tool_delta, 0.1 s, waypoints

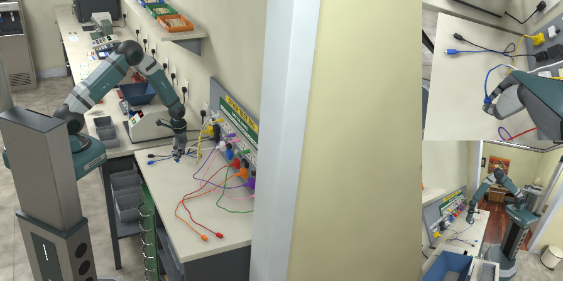R -151 1085 1736, -16 85 -50, 36 52 77, 2, tips 17 35 124, 16 59 125, 7 45 63. Base. Camera 2007, 0 50 87, 100 0 0

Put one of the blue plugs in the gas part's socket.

R479498494488463471498t499509497i502489496m500499500 B500500500
